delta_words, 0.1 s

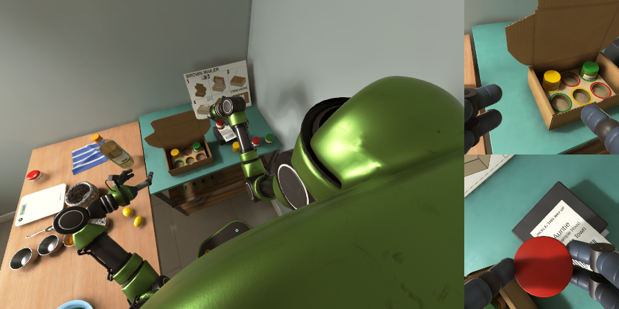R -66 655 594, -2 92 39, 97 11 -20, 39, tips 0 -28 145, 12 28 147, -12 28 146. L -378 603 254, 3 50 86, 100 0 -4, 66, tips 0 42 145, 12 -41 146, -12 -41 146. Base. Camera 1654, 0 87 50, 100 0 0

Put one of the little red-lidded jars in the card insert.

R left 46 down 5 near 40 cw 1 close 15t500511497i500489498m500490498 L right 0 open 1t500499499i500500500m500500500 B500500500
